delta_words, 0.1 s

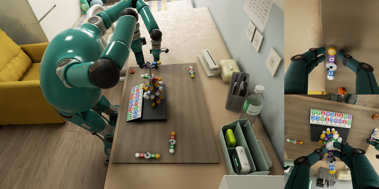R -74 540 769, 7 100 5, -12 -4 99, 11, tips 0 -17 145, 12 11 146, -12 10 146. L -1 808 1115, -6 100 4, -9 3 -100, 30, tips 0 24 145, 12 -23 146, -12 -23 146. Base. Camera 1588, -9 69 71, 99 13 0

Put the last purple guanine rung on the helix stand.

R down 6 tipaway 0 close 11t500516494i500488495m500489495 L right 0 close 4t500497500i500503500m500504500
